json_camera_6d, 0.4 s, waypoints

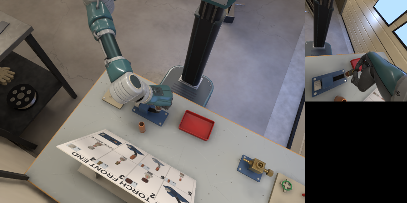R 26 2 778, 2 41 91, 96 -27 11, 0, tips 18 35 106, 19 55 108, 7 45 63, -10 43 56, -22 42 51. Camera 863, -1 -42 -91
{"arm": {"position": [0.026, 0.002, 0.778], "rotation": [-0.292, -0.868, 0.402, 0.956, -0.273, 0.105], "gripper": 0.000, "thumb": [0.018, 0.035, 0.106], "index": [0.019, 0.055, 0.108], "middle": [0.007, 0.045, 0.063], "ring": [-0.010, 0.043, 0.056], "little": [-0.022, 0.042, 0.051]}}

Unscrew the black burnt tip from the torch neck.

{"arm": {"position": [0.026, 0.000, 0.777], "rotation": [-0.819, -0.518, 0.248, 0.574, -0.747, 0.336], "gripper": 0.000, "thumb": [0.018, 0.040, 0.103], "index": [0.021, 0.047, 0.103], "middle": [0.007, 0.044, 0.063], "ring": [-0.011, 0.043, 0.056], "little": [-0.022, 0.042, 0.051]}}
